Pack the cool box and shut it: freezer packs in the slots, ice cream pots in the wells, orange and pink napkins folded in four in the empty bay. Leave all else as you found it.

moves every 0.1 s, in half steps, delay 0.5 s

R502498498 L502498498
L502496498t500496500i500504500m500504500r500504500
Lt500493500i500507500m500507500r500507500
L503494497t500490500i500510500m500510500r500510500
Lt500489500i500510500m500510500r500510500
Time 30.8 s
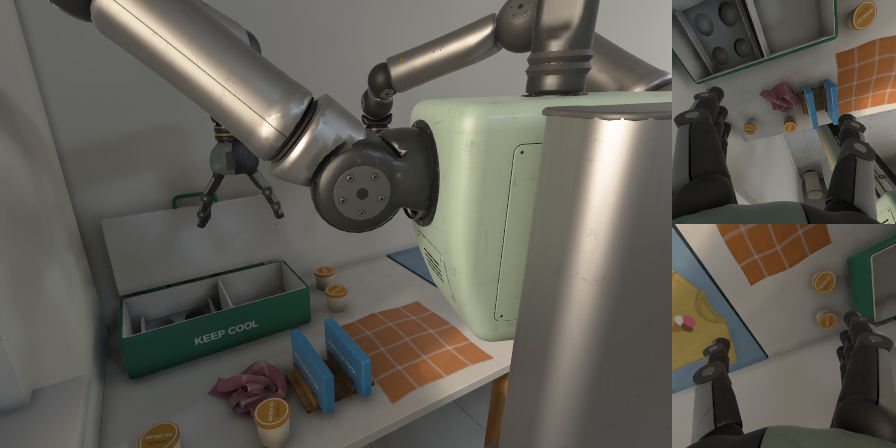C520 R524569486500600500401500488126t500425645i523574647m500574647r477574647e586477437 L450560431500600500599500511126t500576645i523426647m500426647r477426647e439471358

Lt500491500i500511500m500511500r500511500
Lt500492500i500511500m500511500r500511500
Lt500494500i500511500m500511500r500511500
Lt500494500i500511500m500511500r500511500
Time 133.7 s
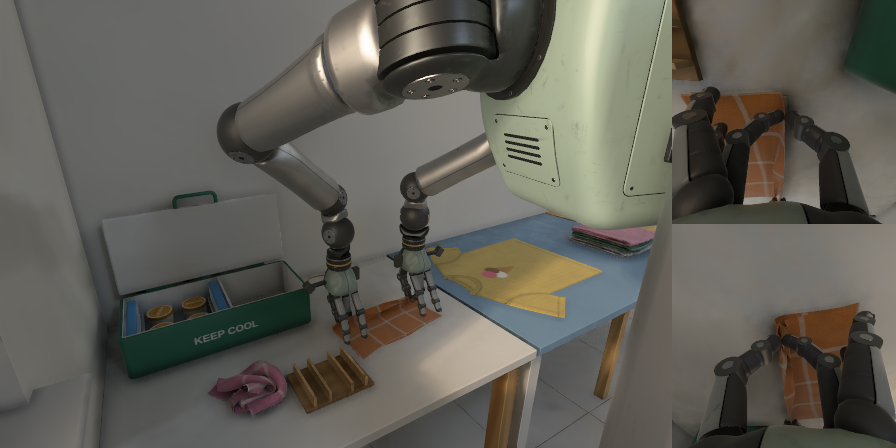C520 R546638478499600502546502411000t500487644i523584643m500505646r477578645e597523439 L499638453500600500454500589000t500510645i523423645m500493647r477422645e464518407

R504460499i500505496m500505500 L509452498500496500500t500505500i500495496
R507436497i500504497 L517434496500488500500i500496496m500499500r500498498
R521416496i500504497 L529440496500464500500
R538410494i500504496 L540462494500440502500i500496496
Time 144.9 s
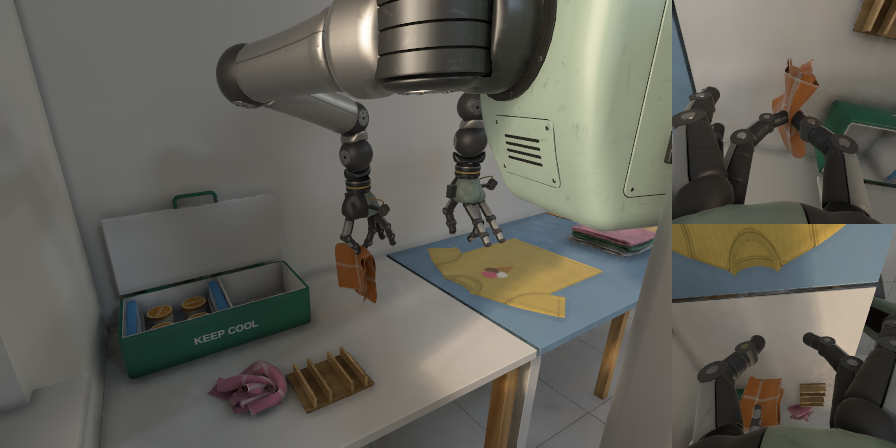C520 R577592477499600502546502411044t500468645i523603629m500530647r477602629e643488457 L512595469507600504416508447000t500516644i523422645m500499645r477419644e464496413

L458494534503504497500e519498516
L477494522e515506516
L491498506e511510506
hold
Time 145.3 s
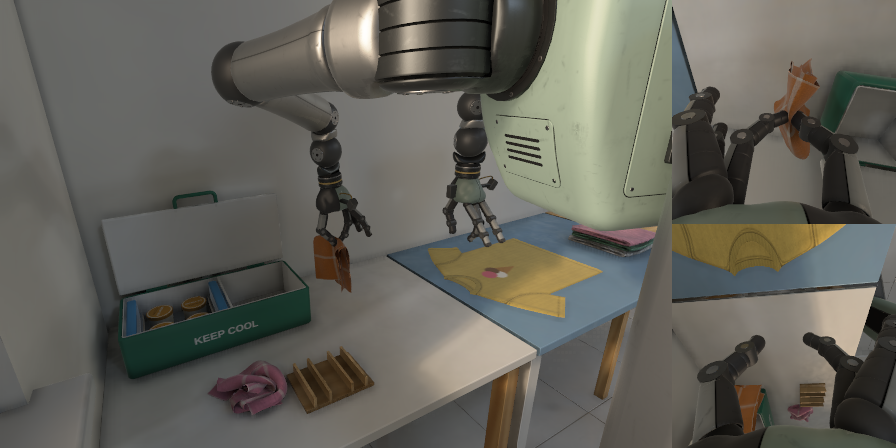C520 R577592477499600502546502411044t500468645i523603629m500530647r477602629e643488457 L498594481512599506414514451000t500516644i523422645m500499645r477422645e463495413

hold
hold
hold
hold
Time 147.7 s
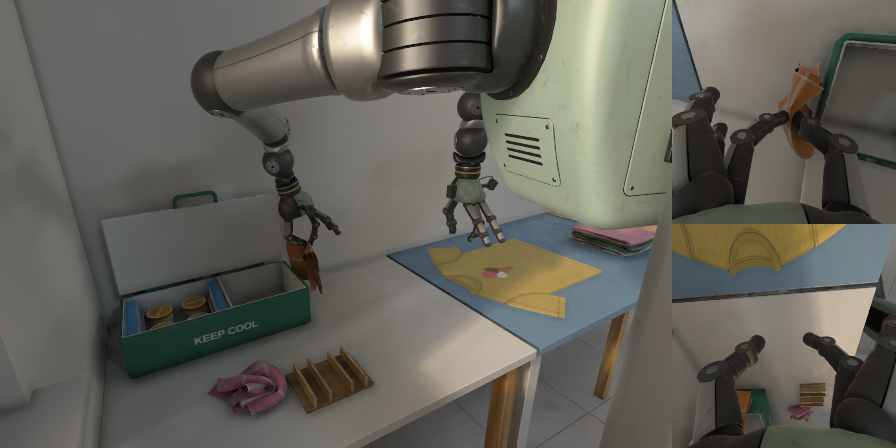C520 R577592477499600502546502411044t500468645i523603629m500530647r477602629e643488457 L477598484529595515416532457000t500516644i523422645m500499645r477422645e455500403

L455536472503500495500
L458536475503500497500
L460536475
L466538478499500504500
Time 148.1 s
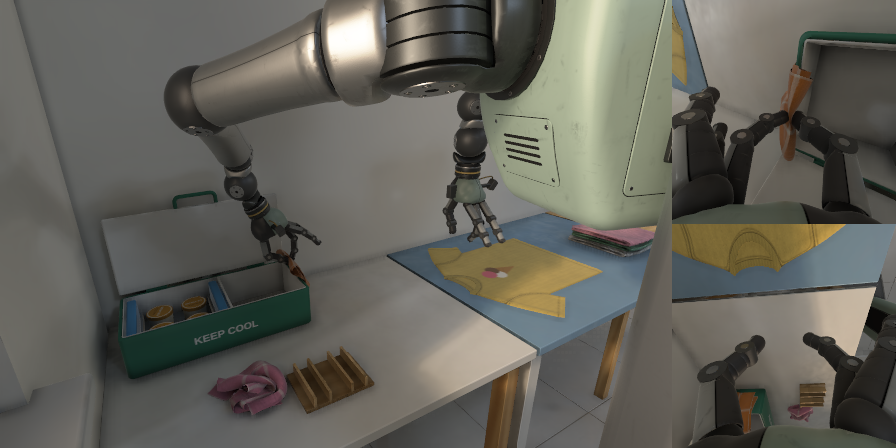C520 R578592477499600502546502411044t500468645i523603629m500530647r477602629e643488457 L465605477542588521422547460000t500516644i523422645m500499646r477422645e450505394

L470538479496500507500
L473538482494500511500
L480532488492500519500
L488526489488500526500
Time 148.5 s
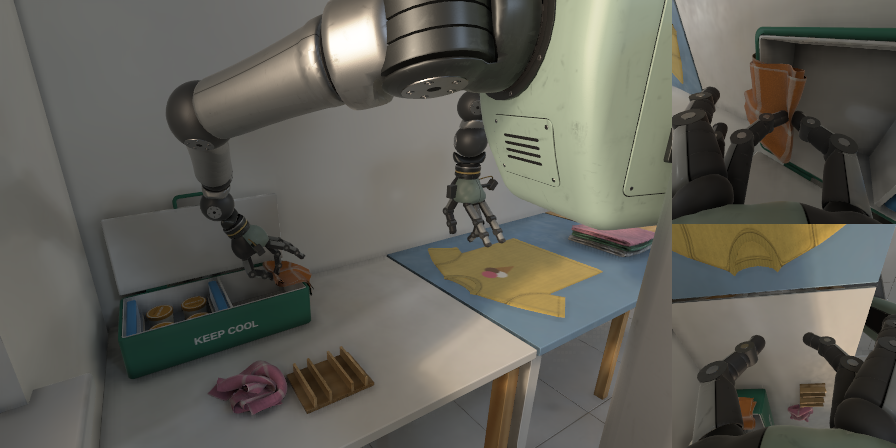C520 R578592477499600502546502411044t500468645i523603629m500530647r477602629e643488458 L455613472546585524424552461000t500516644i523422645m500499646r477422645e451510394

L492522490486500528500
L495518493489500524500
L499508496493500515500
hold
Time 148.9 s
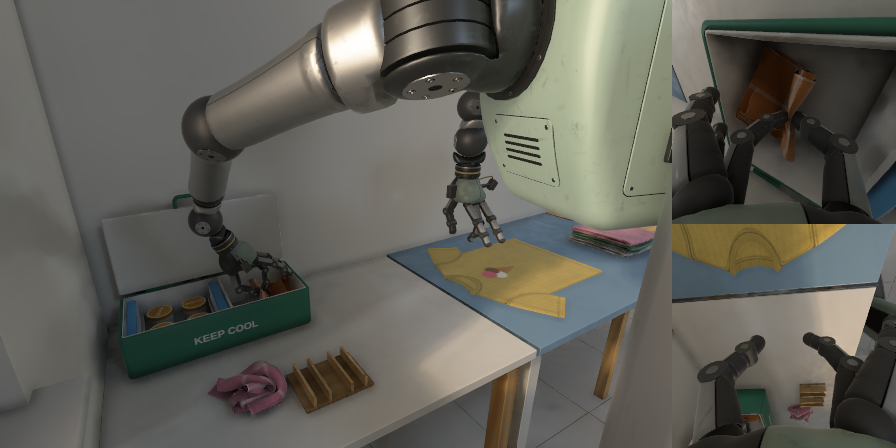C520 R578592477499600502546502411044t500468645i523603629m500530647r477602629e643488458 L447623468543588521422548460000t500516644i523422645m500499646r477422645e455516397

L500496498500500502500
hold
hold
hold
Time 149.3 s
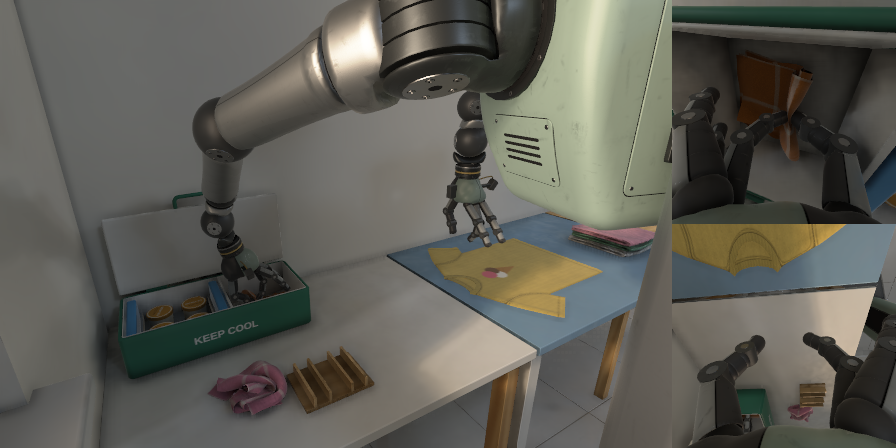C520 R578592477499600502546502411044t500468645i523603629m500530647r477602629e643488457 L444629466526596513415529456000t500516644i523422645m500499646r477422645e457516400

hold
L505498497
L507498495
hold
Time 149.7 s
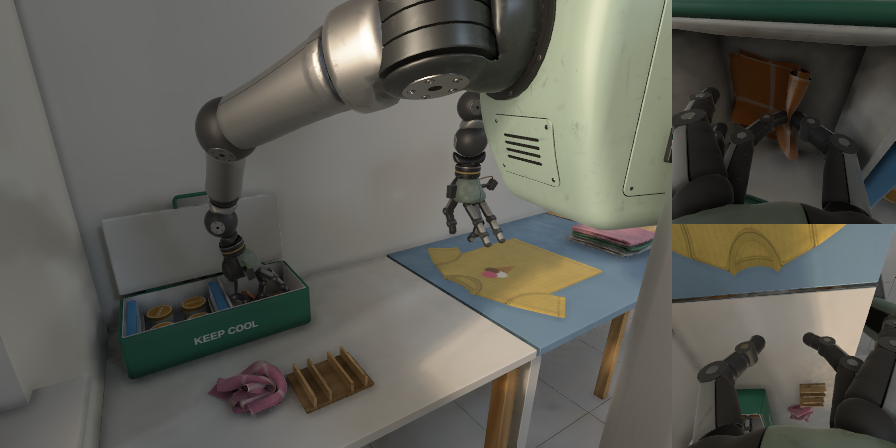C520 R577592477499600502546502411044t500468645i523603629m500530647r477602629e643488458 L443629466523597512414526456000t500516644i523422645m500499646r477422645e457516401

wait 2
L504496499t500489496i500498499m500516490r500498499
Lt500495498i500489495m500503496r500489494
L506494499t500502500i500482490m500488500r500484491
Lt500505501i500482489m500483501r500481488
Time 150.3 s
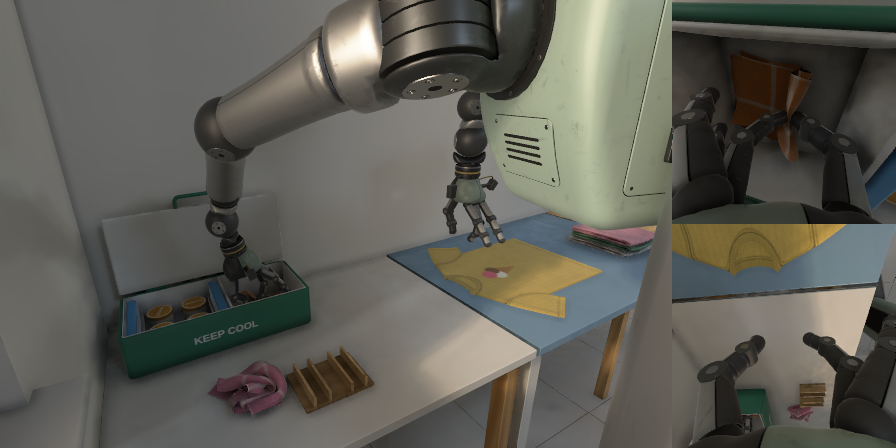C520 R578592477499600502546502411044t500468645i523603629m500530647r477602629e643488457 L444629466523597512414526456000t500516644i523422645m500499646r477422645e457515401

L506496499t500507502i500485489m500482502r500484489
L507494497t500504502m500490502r500491493
L503480497t500502501r500495496
L501464496i500498498e489472496
L495446493i500498498r500497497
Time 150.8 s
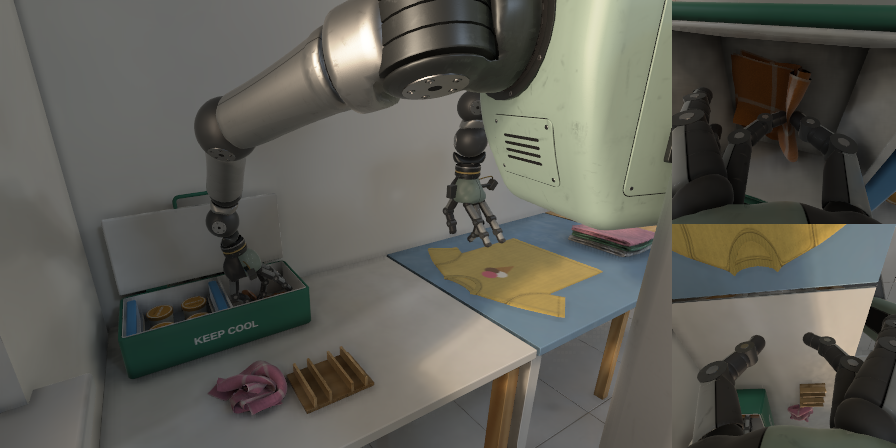C520 R578592477499600502546502411044t500468645i523603629m500530647r477602629e643488457 L444629466523597512414526456001t500515643i523413640m500496644r477414640e457515401

L494428489r500499499
L499420484
L505416475t500501500m500499500r500498498
L514420454498500502500t500505500m500496500
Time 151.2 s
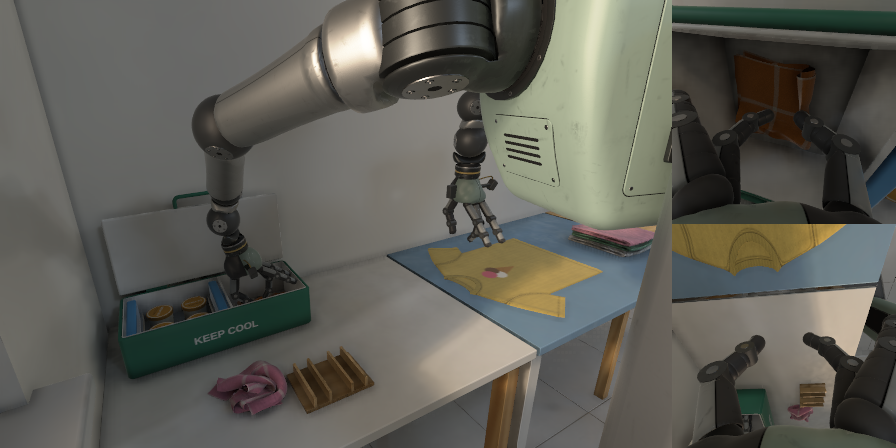C520 R577592477499600502546502411044t500468645i523603629m500530647r477602629e643488458 L445628466523597512414526456022t500521645i523400631m500481647r477400631e456514400

L522430435497504503500t500507500m500494500
L523460413497508505500
L521492400496510509500
L521508394496512511500
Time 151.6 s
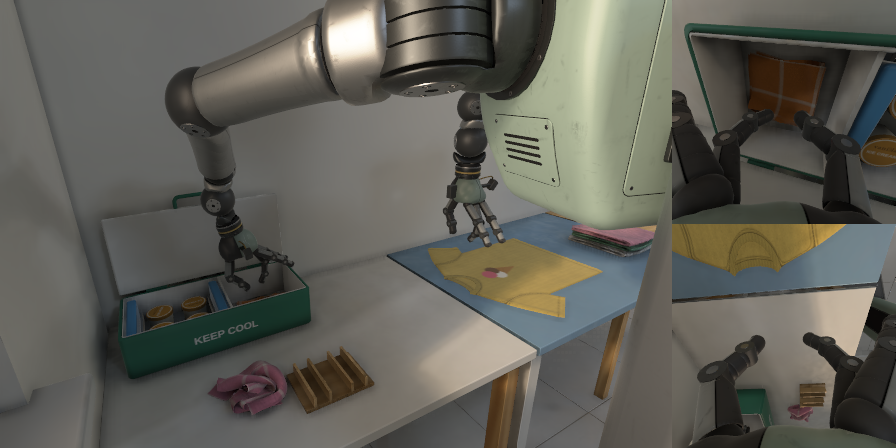C520 R578592477499600502546502411044t500468645i523603629m500530647r477602629e643488457 L444613464523597512414526456023t500521645i523398629m500480647r477399631e449504394

L521512392496512509500
L521512394496512509500
L521510394496512511500
L521510394494512511500
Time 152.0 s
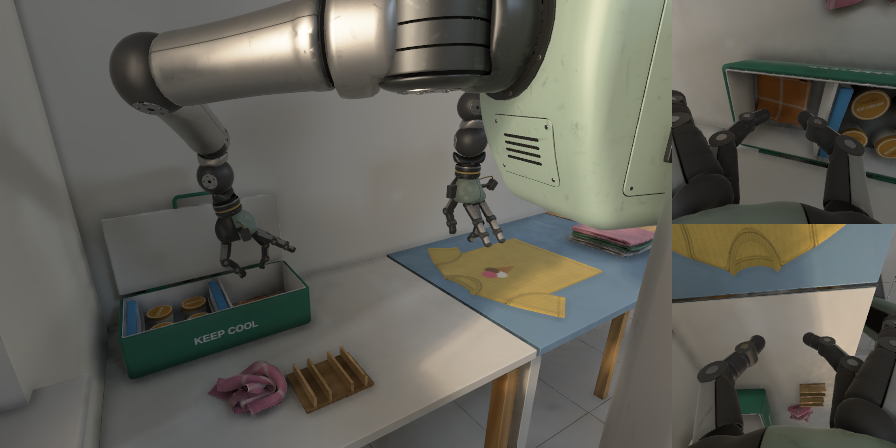C520 R578592477499600502546502411044t500468645i523603629m500530647r477602629e643488458 L447600451520597510412522458033t500526645i523398629m500476647r477399631e441495377

L521510394494512509500
L520510396496512509500
L519510400496512509500
L517508422496510507500
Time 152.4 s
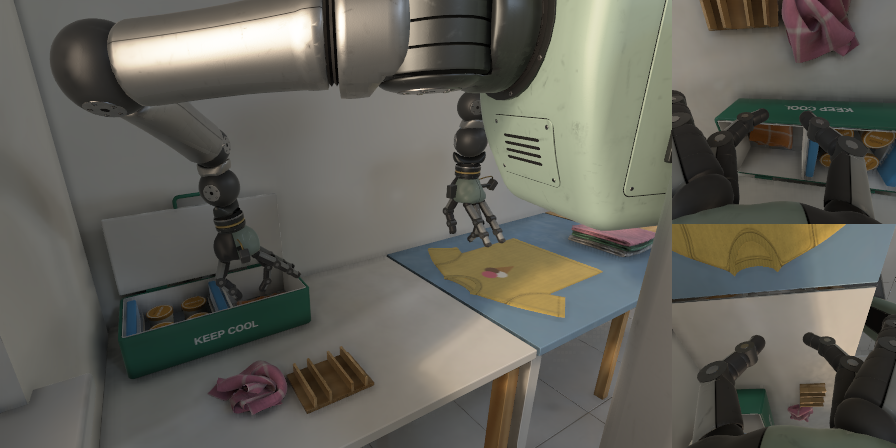C520 R578592477499600502546502411044t500468645i523603629m500530647r477602629e643488457 L450602428512599506407514466035t500528645i523398629m500474647r477399631e437495358

L511504447499506506500
L506502473
hold
hold
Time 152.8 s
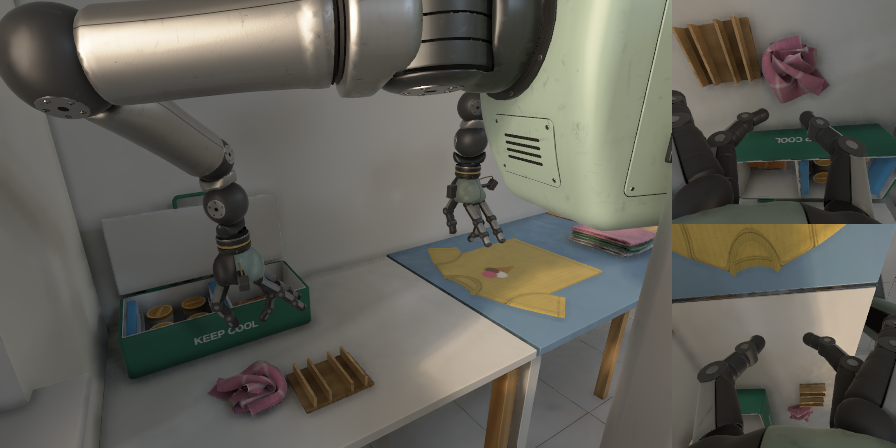C520 R578592477499600502546502411044t500468645i523603629m500530647r477602629e643488458 L454605405504600502404505474035t500528645i523398629m500474647r477399631e437494342

hold
hold
hold
hold
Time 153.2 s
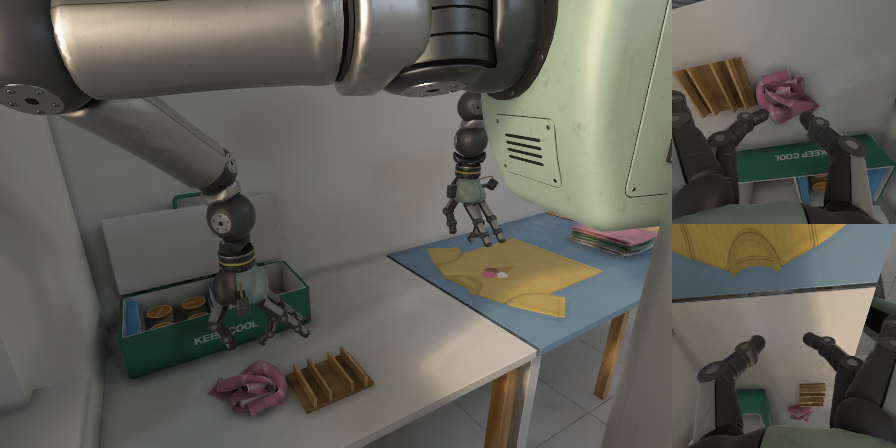C520 R578592477499600502546502411044t500468645i523603629m500530647r477602629e643488457 L456607392500600501402500479035t500528645i523398629m500474647r477399631e438493334

hold
L500498500
hold
hold
hold
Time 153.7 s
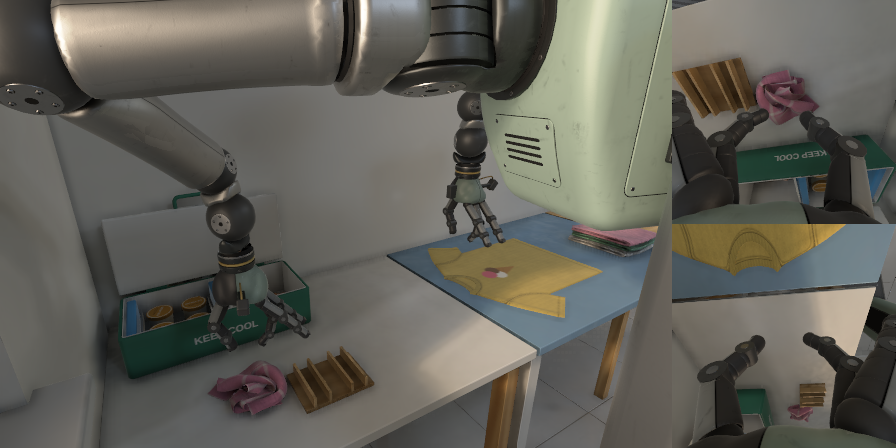C520 R578592477499600502546502411044t500468645i523603629m500530647r477602629e643488458 L456607392500600500402500479035t500528645i523398629m500474647r477399631e438493334

L500504498500516500500t500496500m500504500r500498498
L501510496500534500500t500497499m500505499r500499499
L499514496500548500500t500492498i500504503m500512497r500501500
L497516495500556500500t500497500i500499500m500502500r500498498
L499518496500560500500t500496499i500499500m500505499
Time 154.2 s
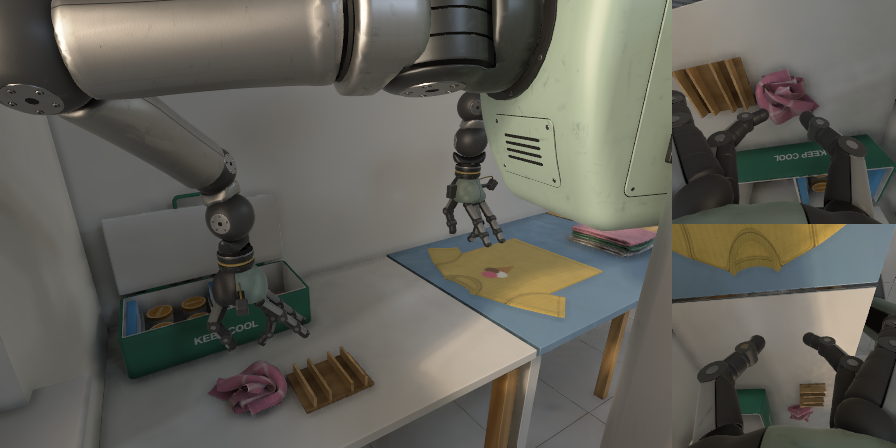C520 R578592477499600502546502411044t500468645i523603629m500530647r477602629e643488458 L456607393500600500402500479035t500528645i523398629m500474647r477399631e438493334

L499518496500560500500t500500501m500496501r500497498
L498516498500558500500r500497498
L499516496500558500500m500497501r500496497
L497518495500560500500i500499499
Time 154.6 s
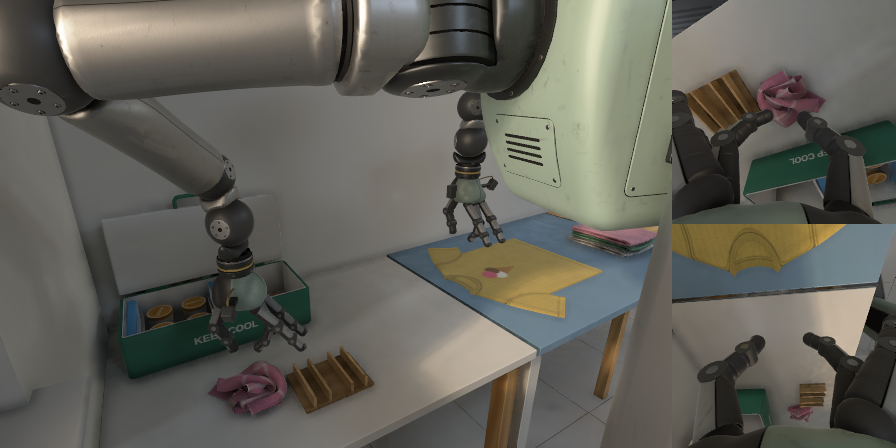C520 R578592477499600502546502411044t500468645i523603629m500530647r477602629e643488458 L455609392500600500400500507023t500523644i523400631m500482645r477401633e438493335

L497518495500560500500i500498498
L498516498500558500500
L499516496500556500500
L499514496500548500500
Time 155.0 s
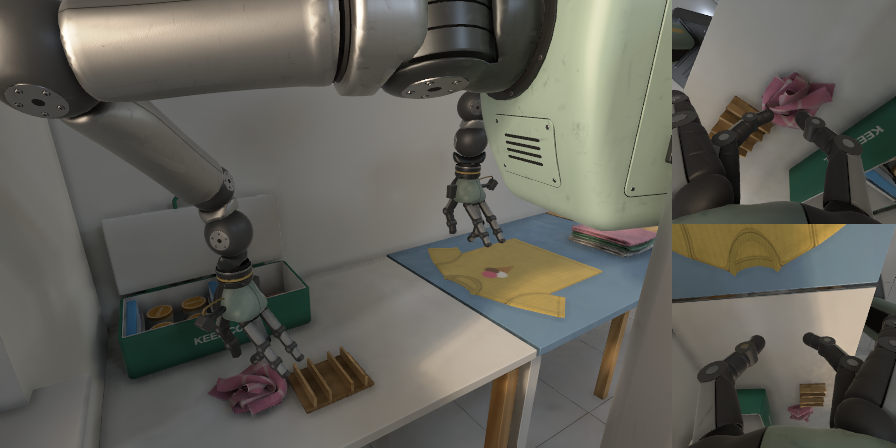C520 R578592477499600502546502411044t500468645i523603629m500530647r477602629e643488458 L455614392500600500413500550025t500523645i523399630m500480646r477399631e437494337

L499510496500534500500
L500504498502518500500
hold
hold
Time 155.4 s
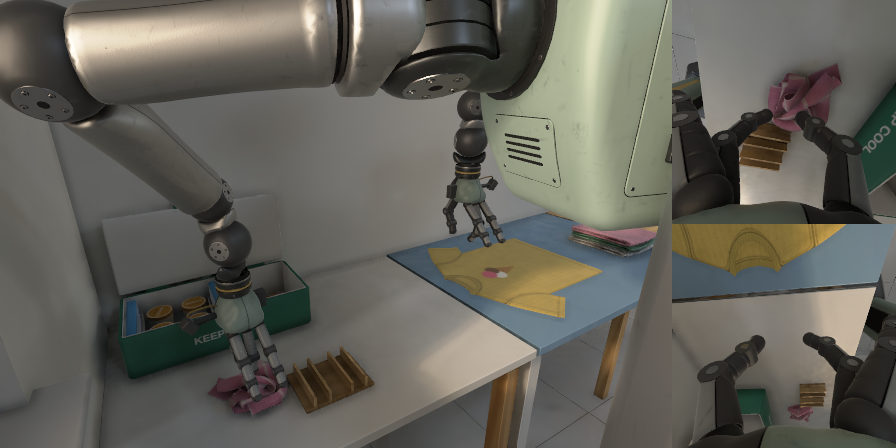C520 R578592477499600502546502411044t500468645i523603629m500530647r477602629e643488457 L454618391500600500444500583026t500523645i523399631m500479647r477397629e437495339

L502496498500500500500
hold
hold
hold
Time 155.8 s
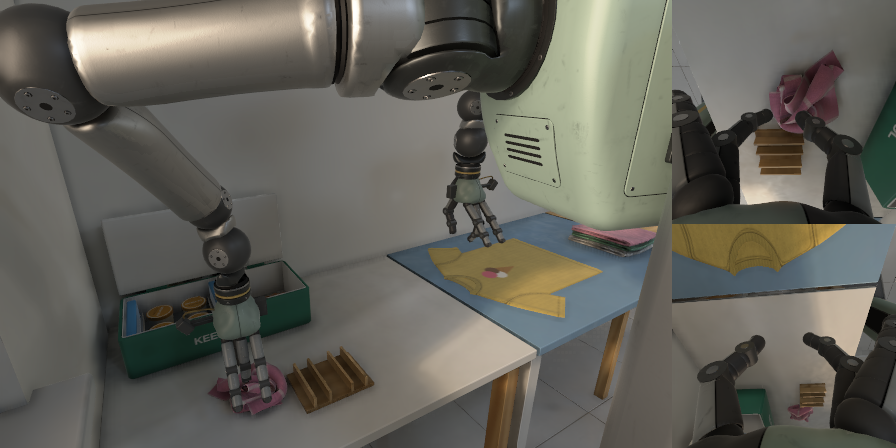C520 R578592477499600502546502411044t500468645i523603629m500530647r477602629e643488457 L453620391500600500463500593026t500523645i523399631m500479647r477397629e437495340

L505514505500486500500t500499500i500498498m500501500
L508530510500474500500t500495499i500499499m500507498r500502502
L508540510500476500500t500498500i500498498m500502500r500501500
L505542507500484502500t500496499i500498498m500504499r500501500
L503540503500492502500t500499500i500496497m500499501r500499499
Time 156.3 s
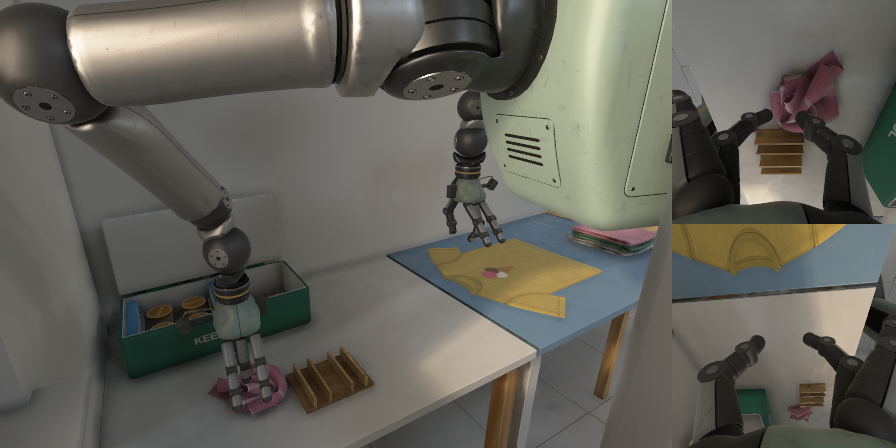C520 R578592477499600502546502411044t500468645i523603629m500530647r477602629e643488457 L453620391500600500463500593026t500523645i523399631m500479647r477397629e437495340

L502532500e501514533
L503518497i500498498
hold
hold
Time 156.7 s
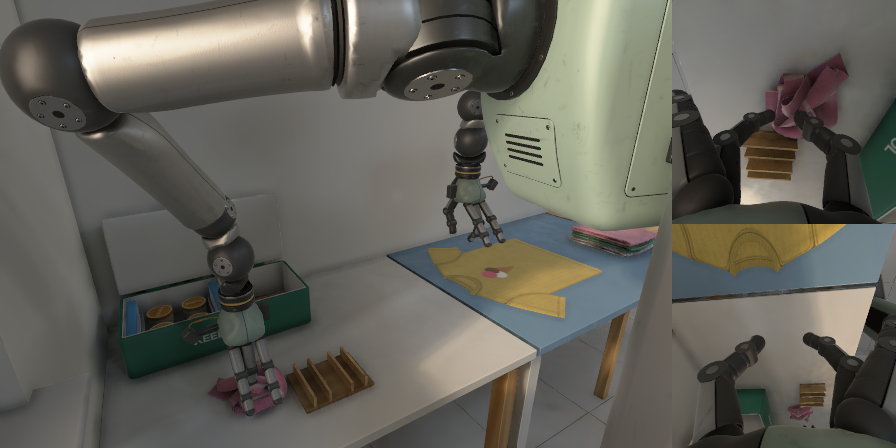C520 R578592477499600502546502411044t500468645i523603629m500530647r477602629e643488457 L454626393500600500451500587019t500520645i523400632m500483646r477398630e437498345

hold
hold
L500500498
L500504498t500498500m500502500
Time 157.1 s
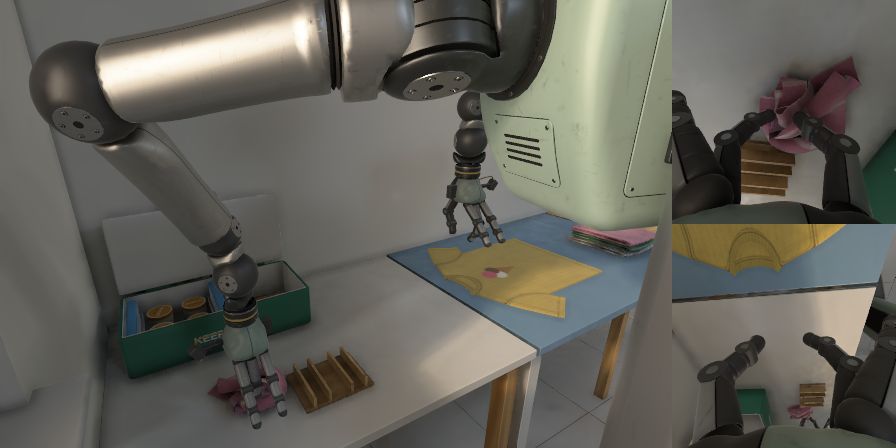C520 R577592477499600502546502411044t500468645i523603629m500530647r477602629e643488458 L454633394500600500448500585019t500519645i523397629m500482647r477397629e437501351

L502502498t500495500m500505500
Lm500505500
Lt500495500m500505500
Lt500495500m500506500
Lt500495500m500506500
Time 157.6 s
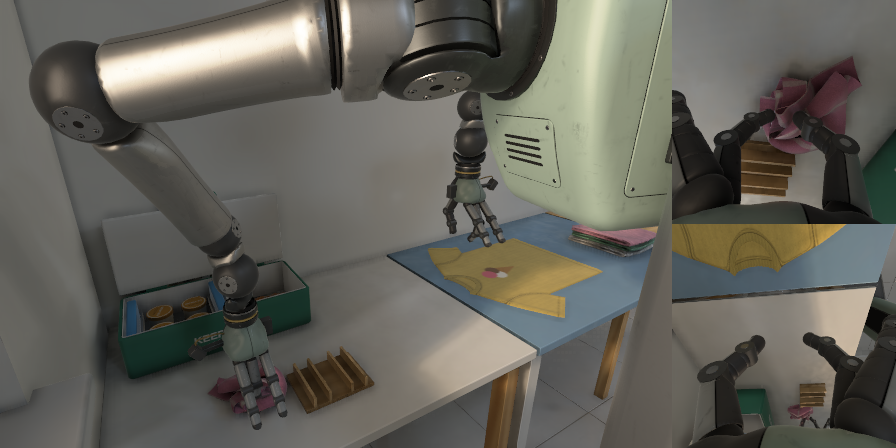C520 R578592477499600502546502411044t500468645i523603629m500530647r477602629e643488457 L454634394500600500448500585019t500519645i523398629m500482647r477397629e437501351

Lt500495500m500506500
Lt500495500m500506500
Lt500495500m500506500
Lt500495500m500507499
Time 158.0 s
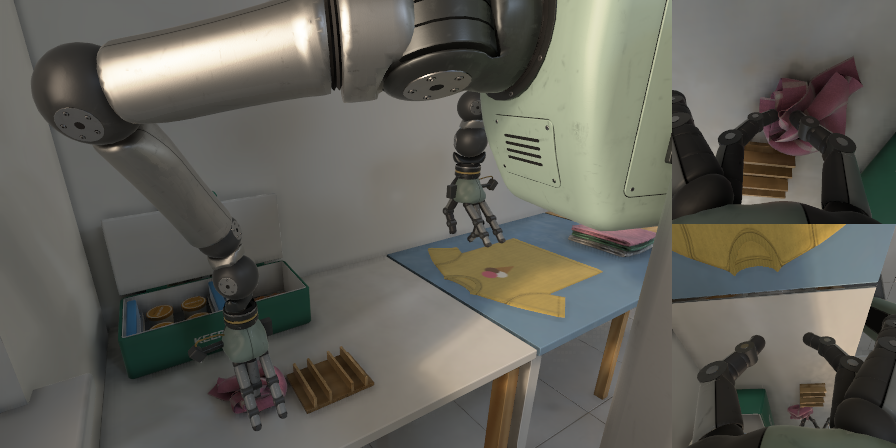C520 R578592477499600502546502411044t500468645i523603629m500530647r477602629e643488457 L454634394500600500448500585010t500515645i523398629m500487647r477397629e437501352

Lt500494500
Lt500495498m500508497
Lt500488494i500504503m500518491r500504504
Lt500482491i500506505m500527485r500506505
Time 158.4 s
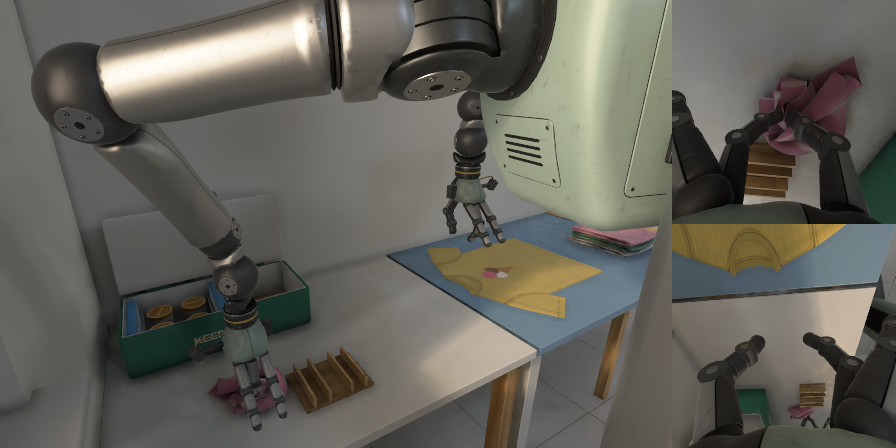C520 R578592477499600502546502411044t500468645i523603629m500530647r477602629e643488457 L454634394500600500448500585000t500510645i523398629m500493647r477397629e437501352

Lt500481490i500506505m500530483r500506505
Li500506505r500506505
Li500506505r500506505
Li500507505r500507505
Li500507504r500506504
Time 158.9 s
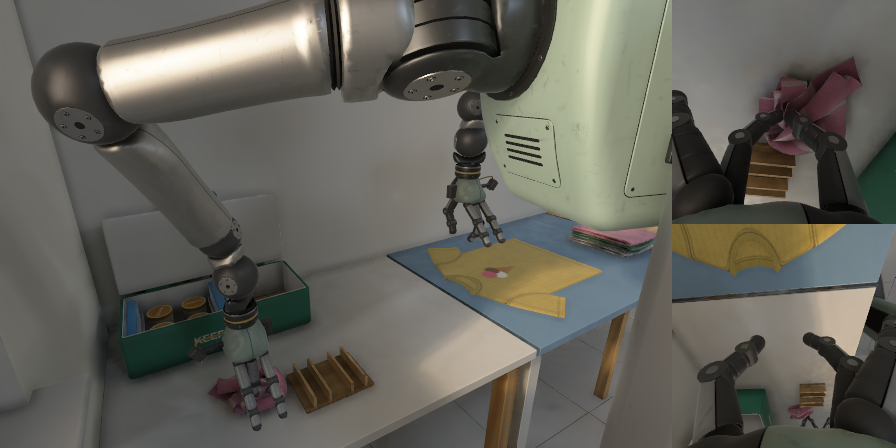C520 R578592477499600502546502411044t500468645i523603629m500530647r477602629e643488457 L454634394500600500448500585000t500509646i523400631m500493648r477399630e437501352

R501498496500500502500 L502494500i500506504
R498500481497508514500 L500474502i500507504r500505503
R494502462496516528500 L499446504i500507504r500505503
R490504449496522538500 L501418506i500504502r500505503
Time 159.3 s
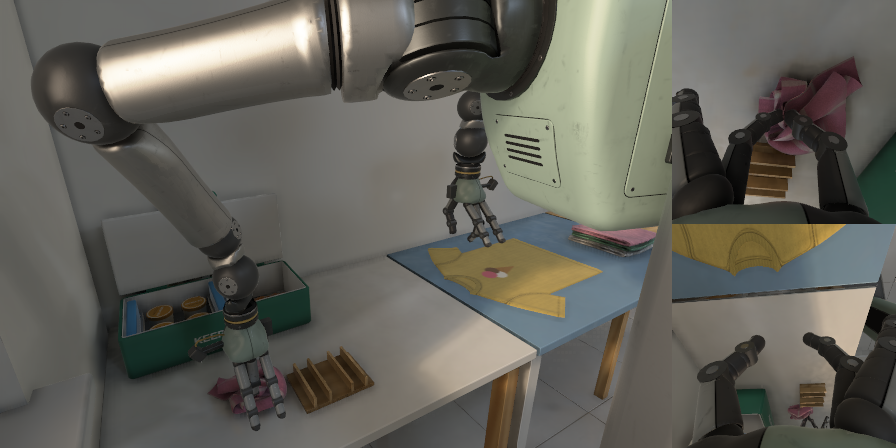C520 R578592477499600502546502411044t500468645i523603629m500530647r477602629e643488458 L454634394500600500448500585000t500509646i523406637m500494648r477406636e437501352

R490504443495524544500 L500398508i500503501r500504502
R486502440492524547500 L498390510i500503501
R484504439492526547500 L496388511i500503501r500503501
R484504441494526546500 L493390513i500503501r500503501
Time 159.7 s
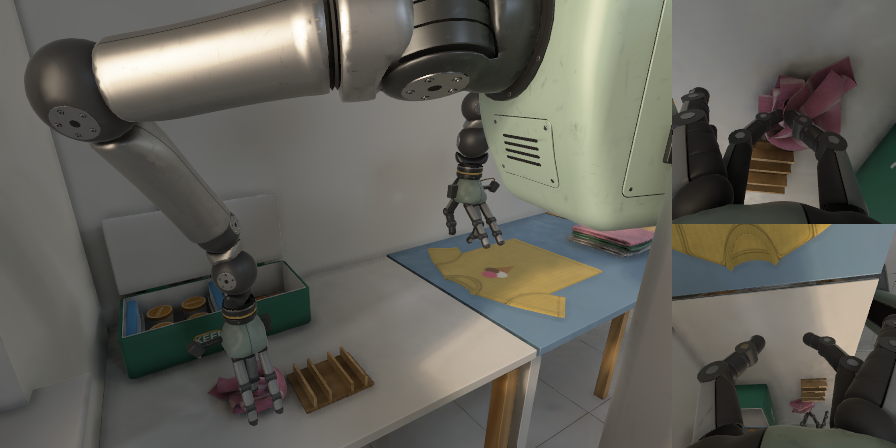C520 R576592475492600501542504409044t500468645i523603629m500530647r477602629e646489457 L454631394500600500448500585000t500509646i523415642m500494648r477412641e437500350

R484504441494524546500 L495392513r500503501
R484504439494524548500e574560440 L503390517r500504501
R485506444493524543500 L508398518
R492504459495518532500 L511428515
